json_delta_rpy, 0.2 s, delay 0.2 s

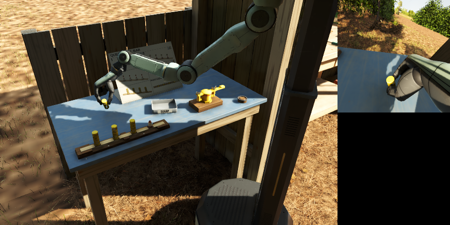R 803 141 925, -9 25 -96, 93 36 1, 10, tips 21 34 148, 21 74 150, 8 54 76, -14 52 67. Base. Camera -4 1171 1641, 33 -78 -53, -93 -38 -2

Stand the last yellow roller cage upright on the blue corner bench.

{"arm": {"position": {"x": -17.2, "y": 6.1, "z": -3.7}, "rotation": {"roll": 7.6, "pitch": 2.7, "yaw": -1.9}, "grip": 0.00}}
